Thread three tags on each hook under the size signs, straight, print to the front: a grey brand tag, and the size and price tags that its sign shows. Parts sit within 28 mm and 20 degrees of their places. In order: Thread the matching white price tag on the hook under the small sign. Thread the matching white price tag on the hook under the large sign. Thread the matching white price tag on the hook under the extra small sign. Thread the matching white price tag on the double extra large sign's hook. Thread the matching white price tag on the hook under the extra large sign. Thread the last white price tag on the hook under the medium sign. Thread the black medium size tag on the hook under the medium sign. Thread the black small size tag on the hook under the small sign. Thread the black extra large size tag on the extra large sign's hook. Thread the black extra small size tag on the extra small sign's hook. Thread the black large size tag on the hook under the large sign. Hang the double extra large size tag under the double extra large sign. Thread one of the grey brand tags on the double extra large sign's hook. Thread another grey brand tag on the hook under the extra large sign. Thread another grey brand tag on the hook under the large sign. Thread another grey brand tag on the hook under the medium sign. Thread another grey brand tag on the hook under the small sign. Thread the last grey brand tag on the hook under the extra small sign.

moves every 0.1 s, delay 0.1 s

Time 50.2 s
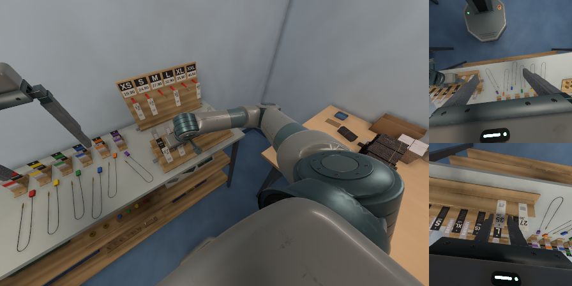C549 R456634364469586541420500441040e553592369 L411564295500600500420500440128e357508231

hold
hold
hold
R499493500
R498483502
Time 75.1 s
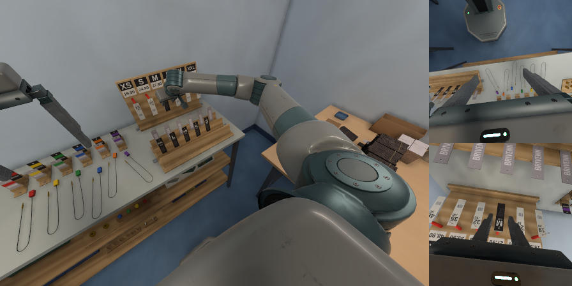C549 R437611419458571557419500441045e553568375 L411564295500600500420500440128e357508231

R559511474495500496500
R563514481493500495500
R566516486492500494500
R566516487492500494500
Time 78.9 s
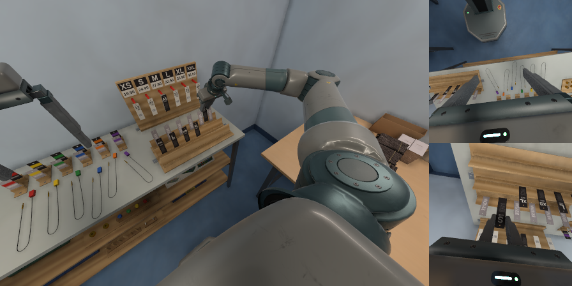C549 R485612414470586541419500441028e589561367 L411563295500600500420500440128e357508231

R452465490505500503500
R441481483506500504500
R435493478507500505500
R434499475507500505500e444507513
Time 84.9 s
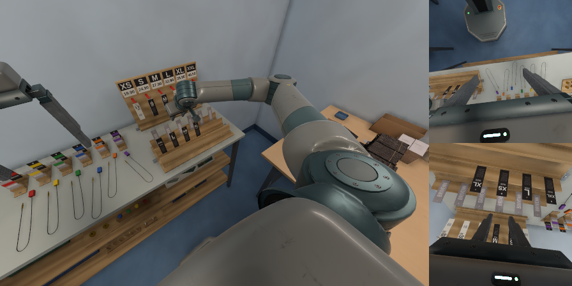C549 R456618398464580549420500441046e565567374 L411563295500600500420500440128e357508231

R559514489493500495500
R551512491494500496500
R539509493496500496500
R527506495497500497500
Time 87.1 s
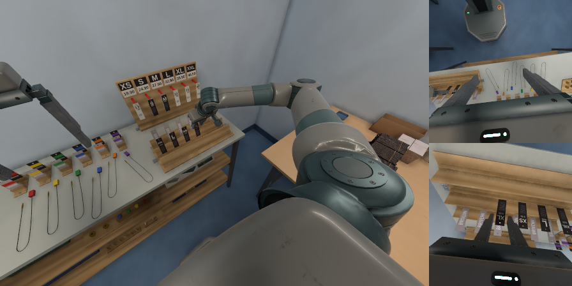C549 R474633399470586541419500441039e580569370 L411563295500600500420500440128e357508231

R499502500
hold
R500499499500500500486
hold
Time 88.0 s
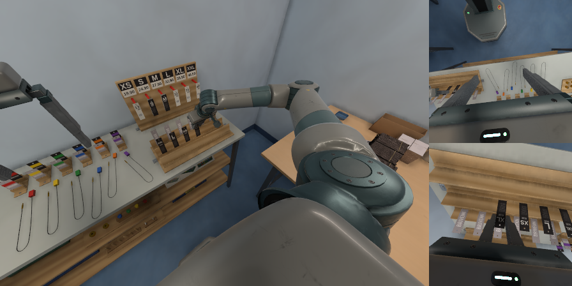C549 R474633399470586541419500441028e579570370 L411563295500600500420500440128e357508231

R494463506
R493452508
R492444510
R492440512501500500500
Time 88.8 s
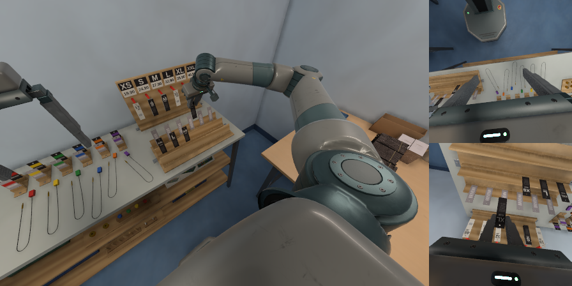C549 R471603412466582546420500441028e577558372 L411563295500600500420500440128e357508231

R509502559512500509500
R505512557511500508500e508511496
R496518549509500506500
R491521538
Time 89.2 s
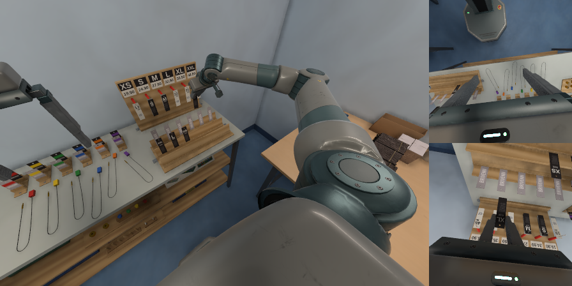C549 R472605431459573555420500441028e581561370 L411563295500600500420500440128e356508231

R489520525
R490515515
R494508507
R497503502
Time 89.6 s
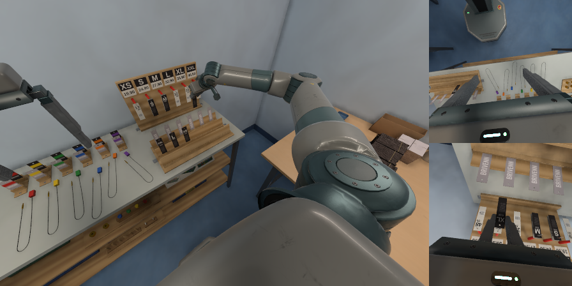C549 R469611438458571556420500440028e578564371 L411564295500600500420500440128e357508231

R499500500
hold
hold
R496497504
R492496509
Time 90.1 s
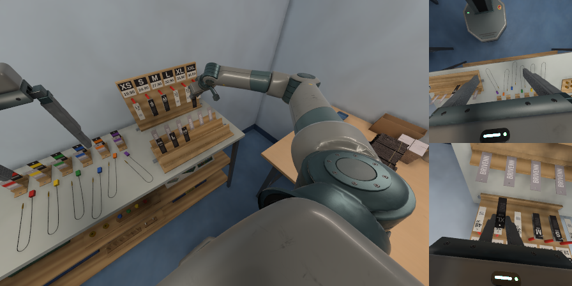C549 R469612439458571557420500441028e577565371 L411564295500600500420500440128e357508231

R489496514
R488497515
R489498514
R490498511
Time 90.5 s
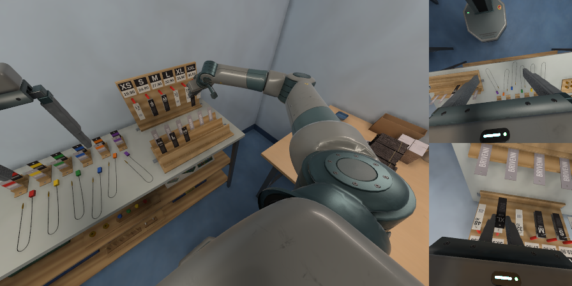C549 R465611444458571556420500440028e572565373 L411564295500600500420500440128e357508231

R494498508
R496498505
R497498502
hold
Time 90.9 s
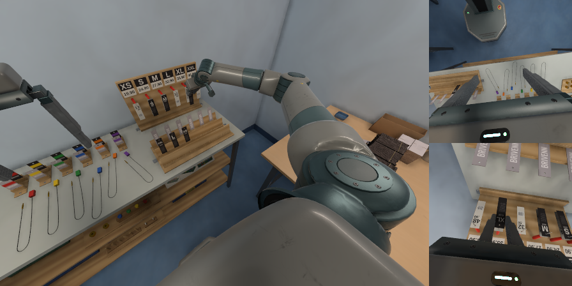C549 R463611447458571556420500440028e569565373 L411564295500600500420500440128e357508231

hold
R500498499
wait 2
R499498500
R498498503
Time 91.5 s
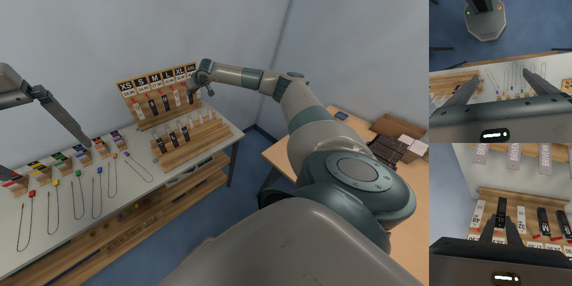C549 R463611447458571557420500441028e569565373 L411564295500600500420500440128e357508231

R494498506
R492499509
R492499509
R493500507
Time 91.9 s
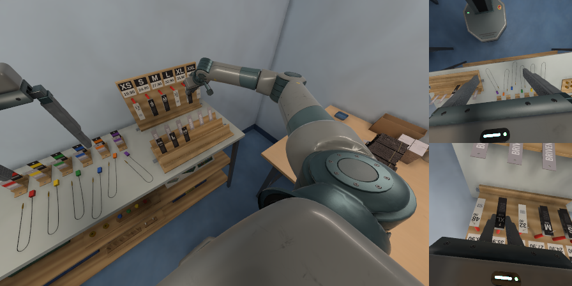C549 R461611450458571557420500441028e567565374 L411564295500600500420500440128e357508231

R496499504
R498499502501500500513
hold
hold
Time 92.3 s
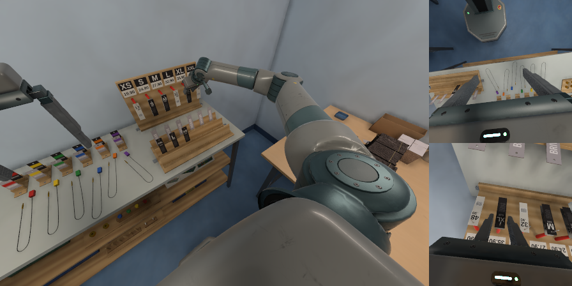C549 R459611452458571557420500440041e564565374 L411564295500600500420500440128e357508231

hold
R501499497
R506498489
R514498479500500500504
R523498467
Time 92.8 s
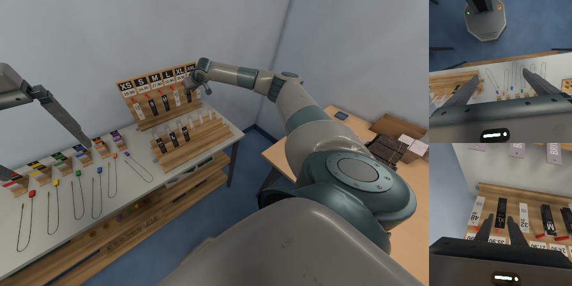C549 R460611450458571557420500441042e567565374 L411564295500600500420500440128e357508231

R528499457499500500500
R524502447498500499500
R515507439496500498500
R504512434494500496500
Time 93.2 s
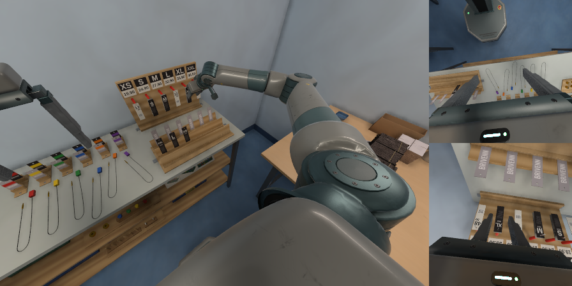C549 R468611438458571557420500441045e576565371 L411564295500600500420500440128e357508231

R496515433493500495500
R492516433493500494500
R490516432492500494500
R490516432492500494500e479503506
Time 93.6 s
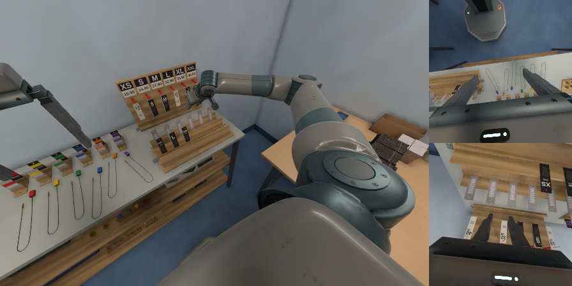C549 R468616414462577551419500441045e577566371 L411564295500600500420500440128e357509231

R490516433492500495500
R491515439493500495500
R492512447494499496500
R494509460496500496500
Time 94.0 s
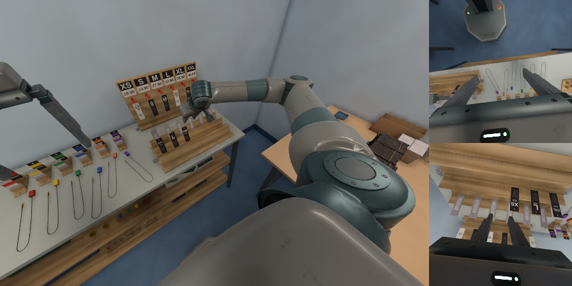C549 R465621393467583545419500441045e571568373 L411563295500600500420500440128e357508231

R496506472497500497500
R498503484
hold
hold
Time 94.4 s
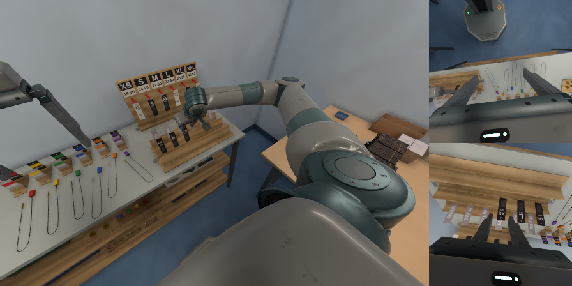C549 R464624385470585542419501441045e567569373 L411563295500600500420500440128e357508231

hold
hold
R497507503500500500497
R494515507500500500495
R492523510
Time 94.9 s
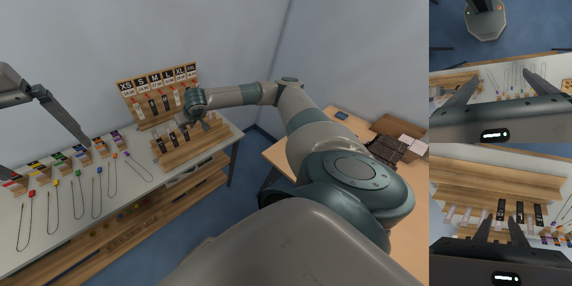C549 R463625385470586542419500441045e566570373 L411563295500600500420500440128e357508231

R492524511
R493519509
R495514505
hold
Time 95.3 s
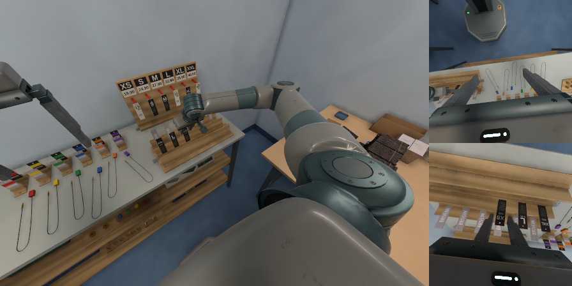C549 R460633388470586542419501441040e564573373 L411563295500600500420500440128e357508231

R499502501
hold
R500499500500500500485
hold
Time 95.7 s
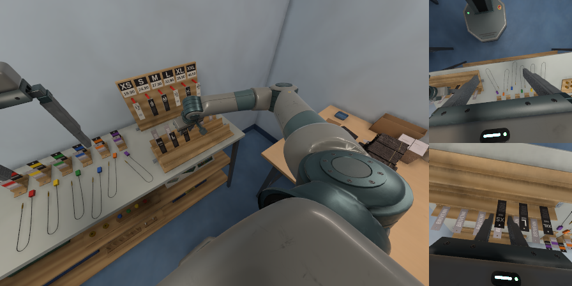C549 R460634389470586542419500441028e564574373 L411563295500600500420500440128e357508231

R500497499
R499488501
R497476503
R495460507
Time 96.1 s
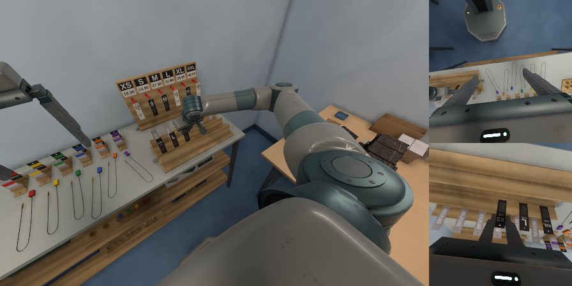C549 R460632389470586542419500441028e564572373 L411563295500600500420500440128e357508231

R493449509
R491440511
R488437510
R477443506502500502500
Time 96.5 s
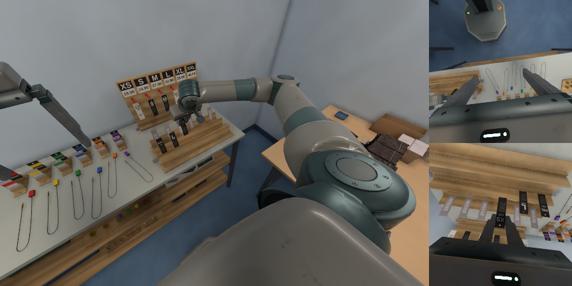C549 R457616393470586542419500441028e561563375 L411563295500600500420500440128e357508231

R463453501504500503500
R449471493507500505500
R440486488509500506500
R435497484510500507500
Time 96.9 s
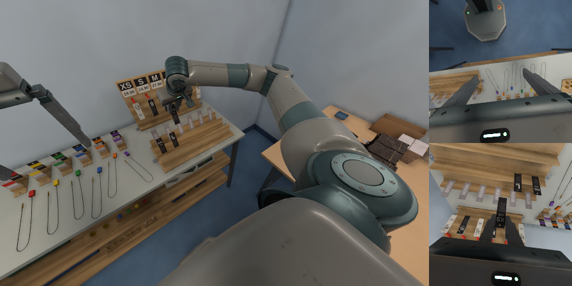C549 R445602393467583545419500441028e547559377 L411563295500600500420500440128e357508231

R434501484510500507500
R435506488509499507500
R439510495508499506500
R449517505506499505500
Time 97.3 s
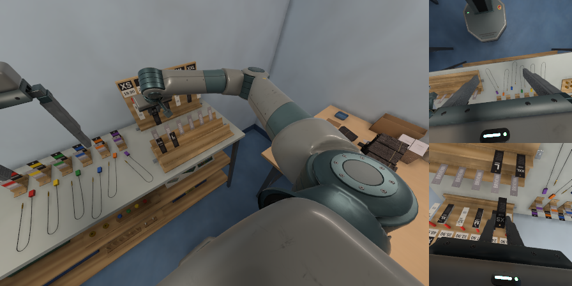C549 R425602389462576553419501441028e532562376 L411563295500600500420500440128e357508231

R461521513
R476520516502500502500
R486515514
R495509509
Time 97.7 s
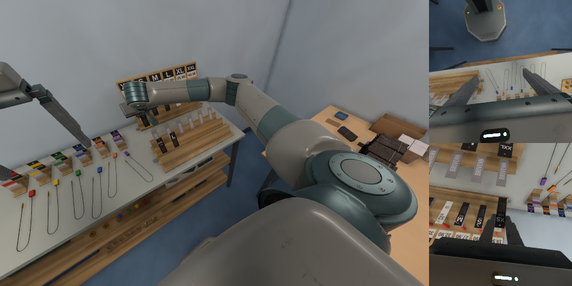C549 R410609392459571557419501441028e520567373 L411563295500600500420500440128e357508231

hold
hold
hold
hold
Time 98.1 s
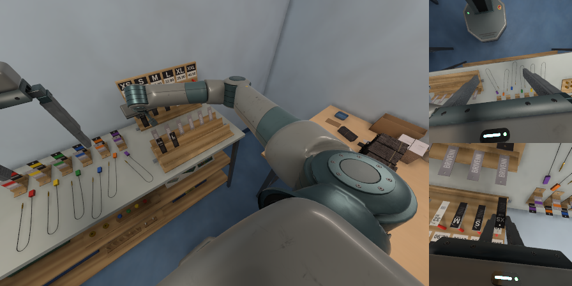C549 R409611394458571557420500441028e520568372 L411563295500600500420500440128e357508231

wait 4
R498497505
R494496510
R491496515
R489498516
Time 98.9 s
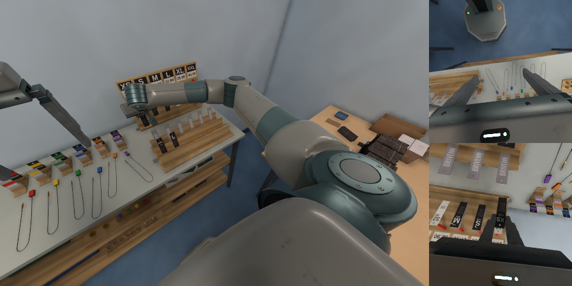C549 R407611396458571557419500441028e519567372 L411563295500600500420500440128e357508231

R490498515
R491498512
R494498508
R496499505
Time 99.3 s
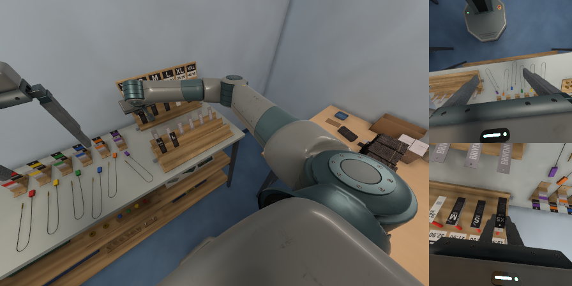C549 R404611401459571557419500441028e517566372 L411563295500600500420500440128e357508231

R498499503
hold
hold
hold
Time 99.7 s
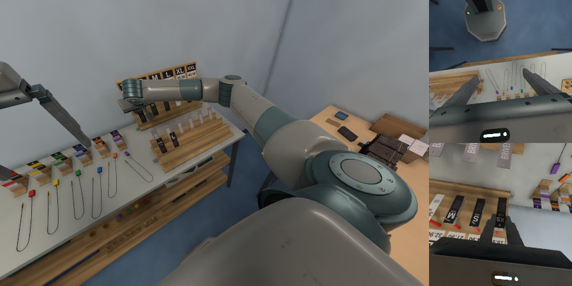C549 R403611402458571557420500441028e516566371 L411563295500600500420500440128e357508231

R500499501
R499498503
R496498507
R494498510
R493499510
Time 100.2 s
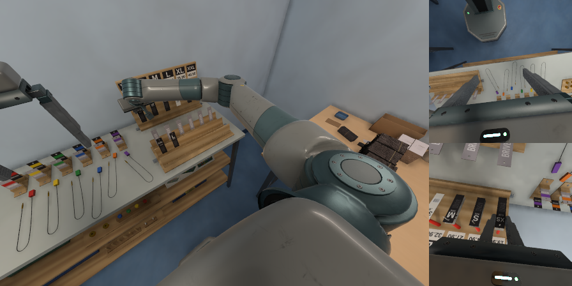C549 R402610404458571557420500441028e515566371 L411563295500600500420500440128e357508231

R494500508
hold
R499500502500500501512
R500499500
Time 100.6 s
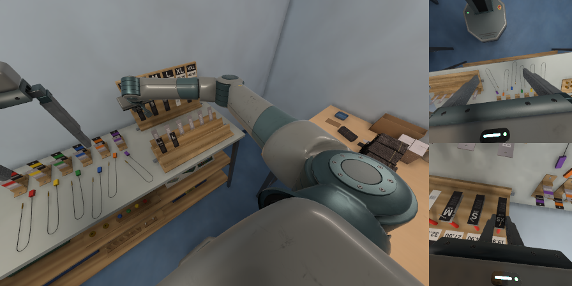C549 R400611407458571557419500441028e513566371 L411563295500600500420500440128e357508231

hold
hold
R502499498
R508499490
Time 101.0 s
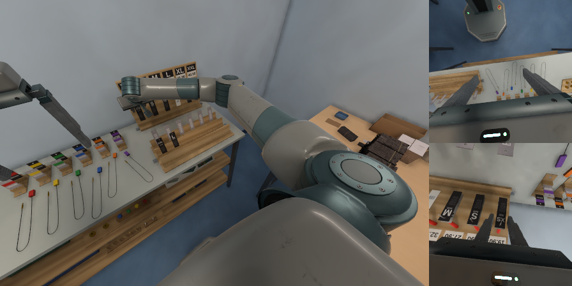C549 R400611407458571557419500441040e513566371 L411563295500600500420500440128e357508231

R515499480500500500505
R525499467
R533499458500500499500
R543504456498500498500
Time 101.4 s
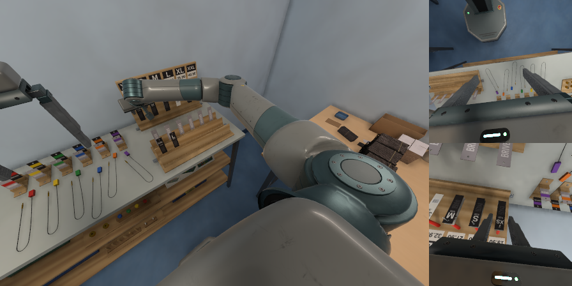C549 R404611402458571557420500441045e517566372 L412563295500600500420500440128e357508231

R551510459496500496500
R558516464493500495500
R561519468491500494500
R563521470490500493500
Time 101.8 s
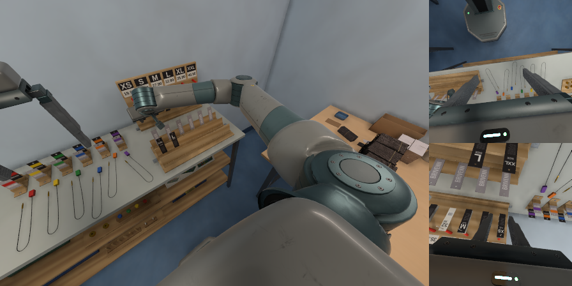C549 R421614387460575553420500440045e532568375 L411563295500600500420500440128e357508231

R562521471491500493500
R557519473491500493500
R550517476492500494500
R538513481494501495500
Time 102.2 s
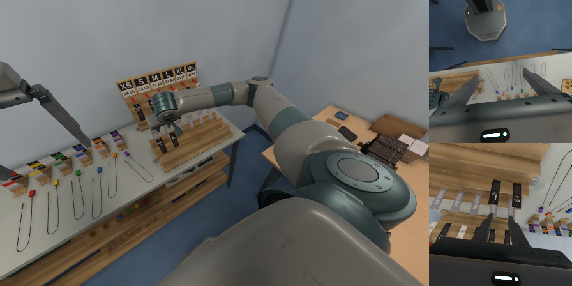C549 R441621378466582546420500440045e545569375 L411563295500600500420500440128e357508231

R527509486496500496500
hold
R507502496
hold
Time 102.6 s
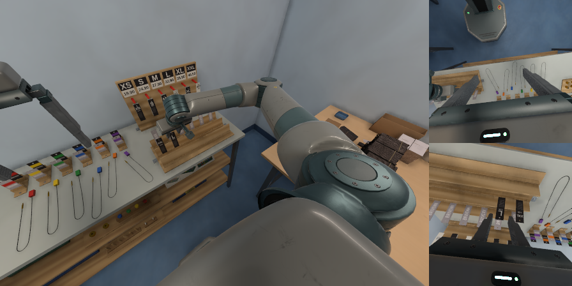C549 R449624374469585542420500440045e550570375 L411563295500600500420500440128e357508231

hold
hold
R498507503500501500497
R495515507500500500495
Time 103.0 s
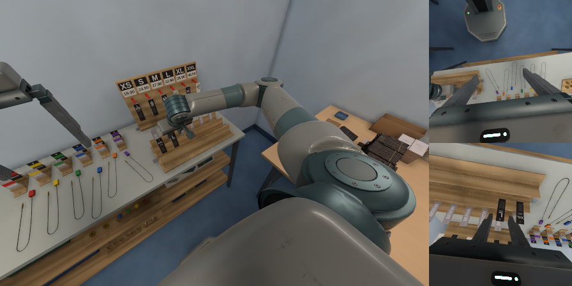C549 R450624374469586542420500440042e550570375 L411563295500600500420500440128e357508231

R492523510
R492524511500500500500
R493519510
R495513506
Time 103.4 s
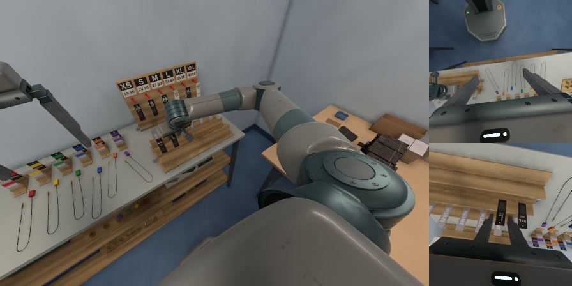C549 R447632378470586542419500441040e549574374 L411563295500600500420500440128e357508231

R497507503
hold
hold
R500499499500500500485
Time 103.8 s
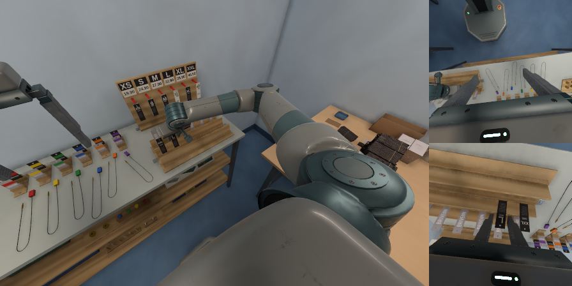C549 R446634379470586542419500441040e548575374 L411563295500600500420500440128e357508231

hold
hold
hold
R500497499
R499488501500500500497
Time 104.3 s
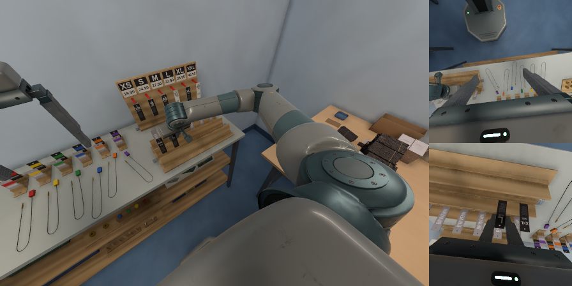C549 R446634379470586542419500441028e548575374 L411563295500600500420500440128e357508231

R497476503
R495461506
R493451508
R492442511
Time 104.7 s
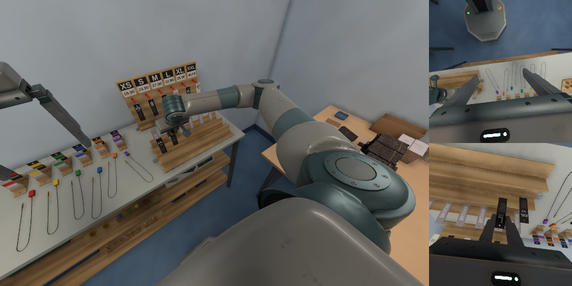C549 R445626380470586542419500441028e547571375 L411563295500600500420500440128e357508231

R493439513
R499443522502500502500
R507451532504500503500
R518469544507500505500
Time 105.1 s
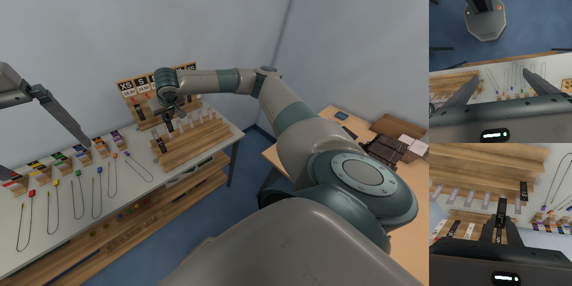C549 R444605387469585543420500441028e547559377 L411563295500600500420500440128e357508231

R526484552508500506500
R532496557510500507500
R533501558510500507500
R528506557510500507500
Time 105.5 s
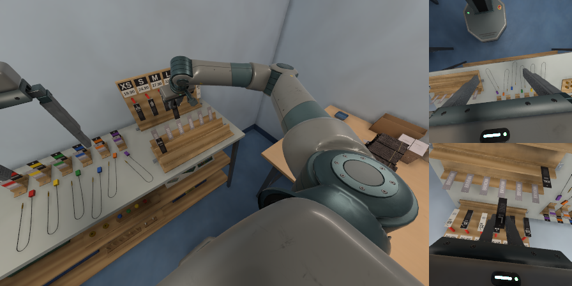C549 R452602406463578551420500441028e562559375 L411563295500600500420500440128e357508231

R520511555508500506500
R507517548506500504500
R497521540504500503500
R491520527
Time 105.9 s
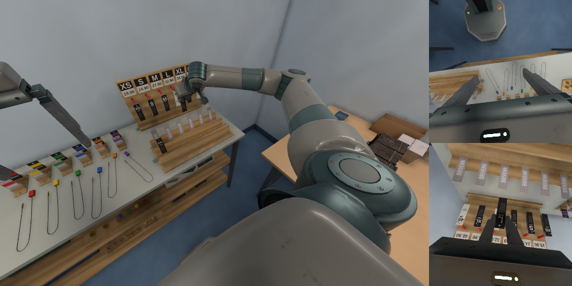C549 R456607423458572556420500440028e568563374 L411563295500600500420500440128e357508231

R491515517
R494508507
R497502502
hold
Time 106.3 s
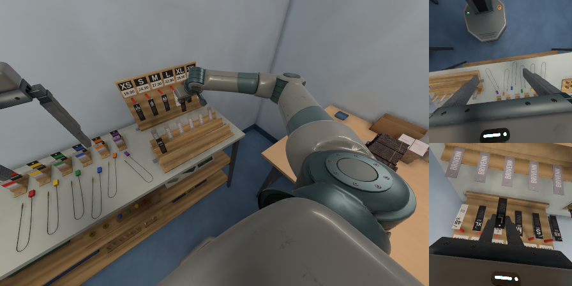C549 R454611427458571556420500440028e567565374 L411563295500600500420500440128e357508231

hold
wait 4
R499498498
hold
hold
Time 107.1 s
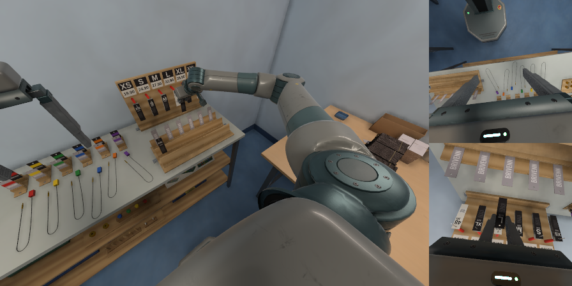C549 R454611428458571557420500440028e566566374 L411563295500600500420500440128e357508231

hold
hold
R496498504
R493497510
R489497514
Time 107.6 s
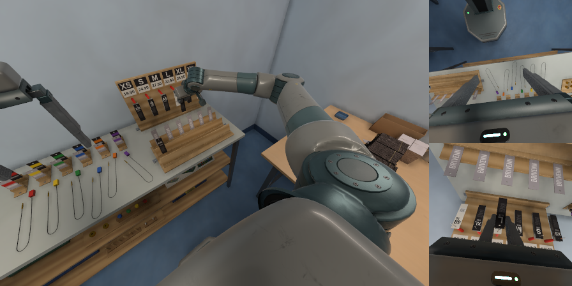C549 R453611429458571557420500440028e565565374 L411563295500600500420500440128e357508231

R488497516
R488498514
R491498512
R493499508
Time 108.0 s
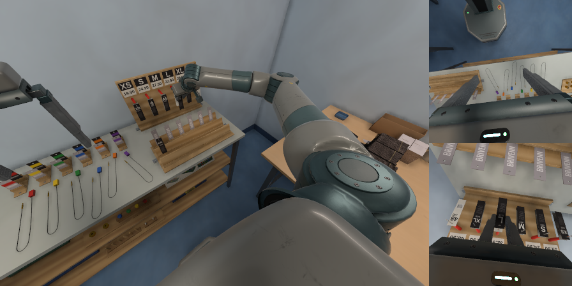C549 R449611434458571556420500440028e560565375 L411563295500600500420500440128e357508231

R496499505
R498499502
hold
hold
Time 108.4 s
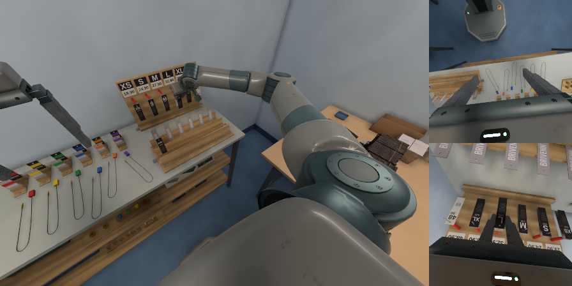C549 R448611436458571557420500440028e558565375 L411563295500600500420500440128e357508231

hold
R499499500
R497499502
R494499506
R492498509
R492499509
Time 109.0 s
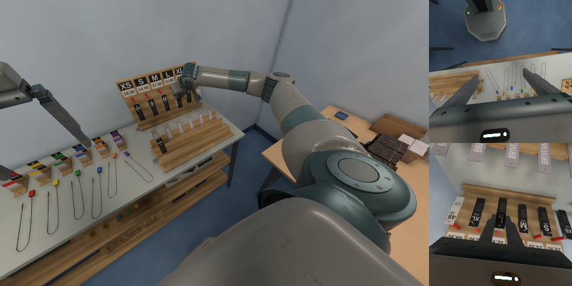C549 R446611437458571557420500440028e556565375 L411563295500600500420500440128e357508231

R494499507
R497499505
R498499502501500500512
hold
